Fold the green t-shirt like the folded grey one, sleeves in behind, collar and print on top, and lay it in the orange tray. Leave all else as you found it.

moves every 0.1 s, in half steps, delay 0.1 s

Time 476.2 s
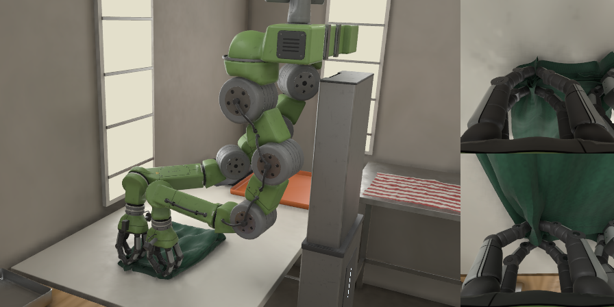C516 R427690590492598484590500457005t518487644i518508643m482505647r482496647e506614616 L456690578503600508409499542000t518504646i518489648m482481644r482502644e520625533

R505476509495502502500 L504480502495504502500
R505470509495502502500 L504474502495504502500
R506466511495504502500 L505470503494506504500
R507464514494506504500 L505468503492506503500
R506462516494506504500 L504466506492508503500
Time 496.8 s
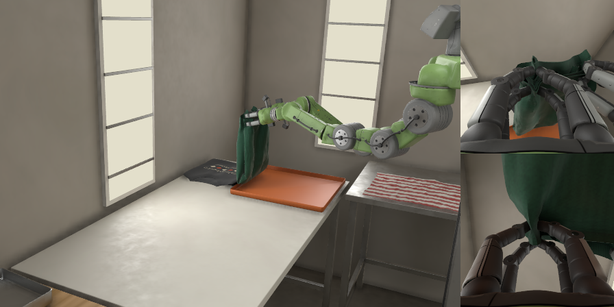C516 R541614808427530561438507422003t518486645i518506642m482505647r482496647e648627734 L527614779435529570571489570000t519504646i518489647m482484643r482503645e614605673

R518518489502500501500 L518518489
R520518489 L519518487501500503500
R520520489501500503500 L522520486
R523520489 L524522487
R526520488 L525520485501500503500
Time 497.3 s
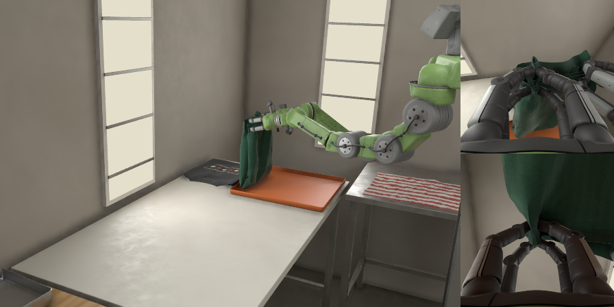C516 R545619806426528561438507422003t518486645i518506642m482505647r482496647e653632732 L532619777434527570571490570000t519504646i518489647m482484643r482503645e618612670

R526520486501502503500 L525522485
R527520484503502503500 L525522483503500503500
R527522484503500503500 L527522484
R529524485 L530524483501502503500
R528524487503500503500 L529524485502502505500
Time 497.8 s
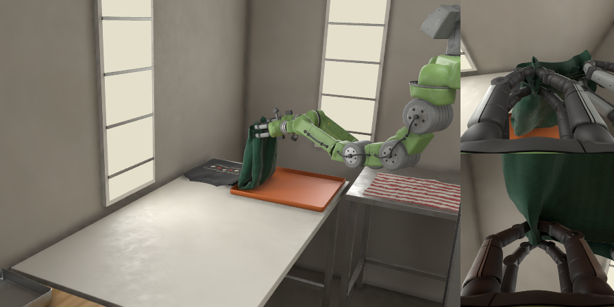C516 R552625802426526562437506422003t518486645i518506642m482505647r482496647e660638728 L538625774434525571571490570000t519504646i518489647m482484643r482503645e623620666

R528526487 L529526485502500505500
R529526485503500503500 L527526484502500505500
R529526485502500505500 L528526482
R529528485502502505500 L530526483503500503500
R529526485503502503500 L530526483503500503500
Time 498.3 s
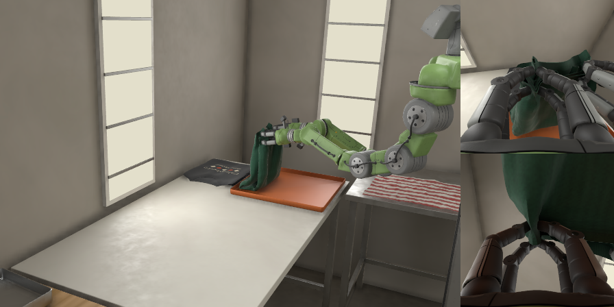C516 R559632799425522562438505422003t518486645i518506642m482505647r482496647e669644723 L545632770433522571572492569000t519504646i518489647m482484643r482503645e629627661

R530526483503500503500 L530528483502500505500
R530526483502500505500 L530528483502500505500
R532528484502500505500 L530528483502500505500
R531528486503500503500 L530528483503500503500
R531528486503500503500 L530528483503500503500m500535479
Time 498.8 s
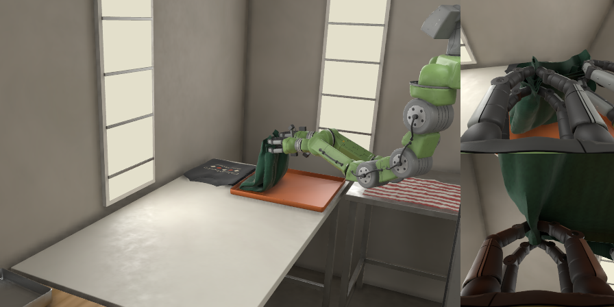C516 R566640795424519562437504422003t518486645i518505642m482505647r482496647e678649718 L553640767433518572572494569000t519504646i518489647m482484643r482503645e635634655

R530528483503502503500 L530528483503500503500
R530528483503502503500 L530528483502500505500
R529528485503500503500 L529526485
R529526485 L529526485501500503500
R529524485503500503500 L529526485503500503500
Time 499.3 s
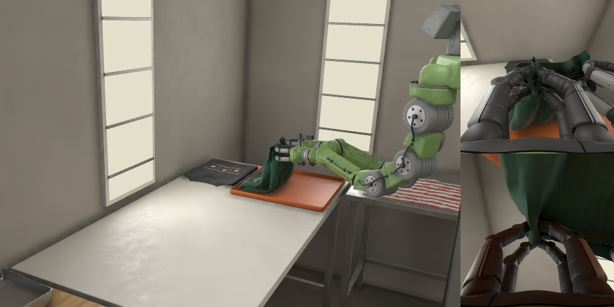C516 R574648792424515563437504423003t518486645i518505642m482505647r482496647e687652713 L561648763432515572572495569000t519504646i518489647m482484643r482503645e640641650

R529524485 L530526483502500505500
R529524485502500505500 L530524483
R528522487 L527522484501500503500
R528522487 L526522486501500503500
R528520487502502501500 L526520486503500503500
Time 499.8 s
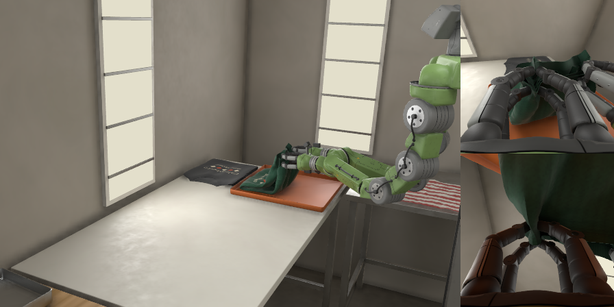C516 R581654788423512563437503422003t518486645i518505642m482505647r482496647e695654708 L567654760432512572572496569000t519504646i518489647m482484643r482503645e644645645

R526518488501502503500 L525520485
R526518488501500503500 L525518485
R526518488 L524516487501500503500
R523516489502500501500 L524516487
R520514489 L521516488
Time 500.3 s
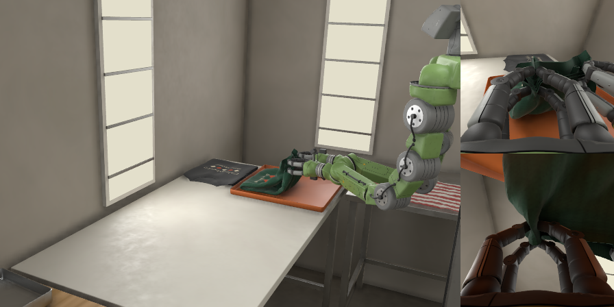C516 R588660785423511563437502422003t518486645i518505642m482505647r482496647e702655704 L575660756431510572572497569000t519504646i518489647m482484643r482503645e648649640

R520514489501500503500 L521514488
R520512489 L518512489501500503500
R519510491 L518512490
R517508492502502501500 L515508491
R511504494 L510504493
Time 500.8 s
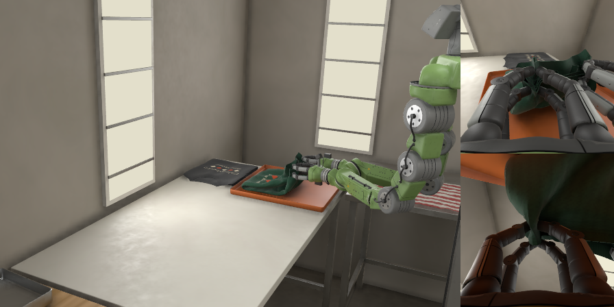C516 R593664783423509563437502422003t518486645i518505642m482505647r482496647e706655701 L580664754431509572572497569000t519504646i518489647m482484643r482503645e650651637

L504500495
R501498498
hold
hold
hold
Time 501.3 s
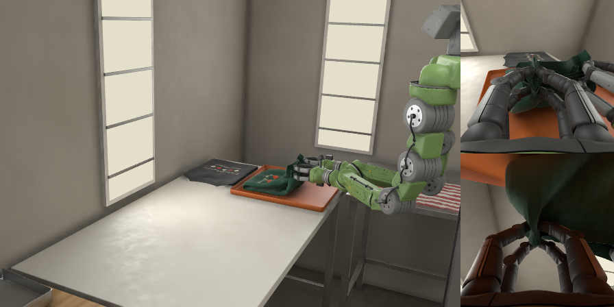C516 R594665782423508563437502423003t518486645i518505642m482505647r482496647e707655701 L581665754431509572572497569000t519504646i518489647m482484643r482503645e651651636

hold
R502498501 L501498498
L500500500
hold
L501498498
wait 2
R508496497 L507498494i500548463
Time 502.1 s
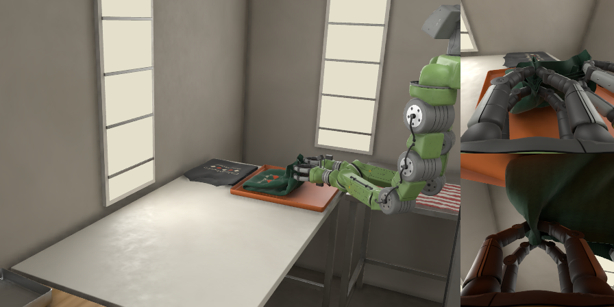C516 R594665782423508563437502423003t518486645i518505642m482505647r482496647e707655701 L581665754431509572572497569000t519504646i518489647m482484643r482503645e650651637

R514496493500502500500t500522488i500474483m500465474r500536473 L513498491t500476484i500539473m500528486r500470477
R519498491501504498500t500503497i500499498m500494493r500506492 L519498487500502500500t500501496i500511492m500507498r500497495
R522498490501504498500t500485502i500522504m500522500r500477500 L520498485t500524500i500484499m500487503r500524501
R523496489501504498500t501481502i500528504m500528500r500472500 L520498485t500529500i500476499m500482503r500530501
R523498489499506497500t501480502i500529503m500526502 L521498483501500498500t500527501i500473501m500479503r500532501
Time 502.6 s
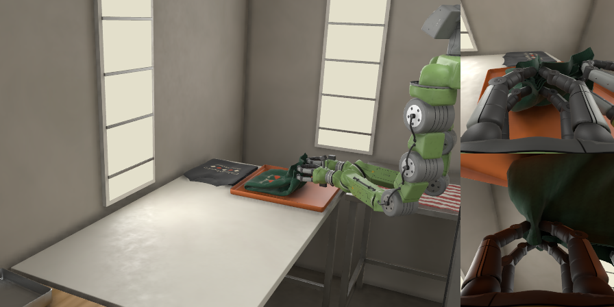C516 R598664781425509565435503424020t518479645i518515644m482512645r482488645e710655699 L584664752432509573573497569014t519516646i518486645m482481644r482513645e652652634

R524498487499506497500t500491500i500515501 L523498484t500511501i500486501m500489502r500516501
R526496488499506497500t500499500i500504500 L524498482501502498500t500502500m500497500r500504500
R528496487499506497500 L526498481499502497500m500501500
R530494487500506496500i500498500 L528498478499502497500t500499500i500501500
R533492486499508493500 L529496476498500495500
